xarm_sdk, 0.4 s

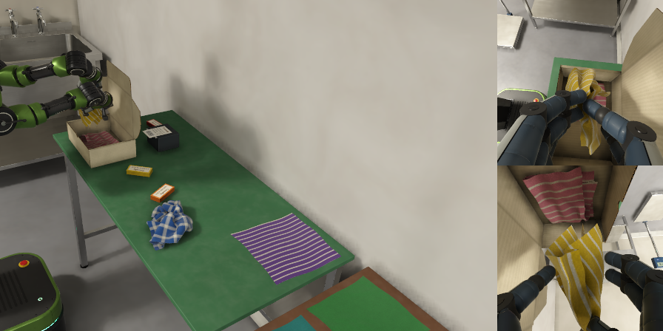R 539 20 207, 0 75 -66, -100 0 0, 59, tips 0 -39 145, 12 37 147, -12 38 147. L 526 54 277, 1 58 -81, 100 0 0, 0, tips 0 12 143, 12 -1 145, -12 0 146. Base. Camera -64 -1761 1071, 55 65 -52, 80 -60 9
right.set_servo_cartesian([539.3, 19.6, 207.2, -180.0, 48.4, -90.1])
right.set_gripper_position(398)
right.move_thumb(0.0, -38.6, 145.4)
right.move_index(11.5, 37.4, 146.7)
right.move_middle(-11.5, 37.7, 146.8)
left.set_servo_cartesian([526.3, 53.7, 276.9, 179.8, -35.5, 89.9])
left.set_gripper_position(0)
left.move_thumb(0.0, 11.7, 143.3)
left.move_index(11.5, -1.1, 144.7)
left.move_middle(-11.5, 0.1, 146.3)
base.move(0.0, 0.0, 0.0)

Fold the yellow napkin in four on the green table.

right.set_servo_cartesian([538.8, 30.1, 200.0, -179.9, 48.4, -90.1])
right.set_gripper_position(402)
right.move_thumb(0.0, -38.9, 145.5)
right.move_index(11.5, 37.8, 146.7)
right.move_middle(-11.5, 38.1, 146.8)
left.set_servo_cartesian([526.5, 53.8, 276.9, 179.7, -35.4, 89.9])
left.set_gripper_position(2)
left.move_thumb(0.0, -12.4, 129.8)
left.move_index(11.5, 16.9, 134.3)
left.move_middle(-11.5, 22.0, 132.8)
base.move(0.0, 0.1, 0.0)
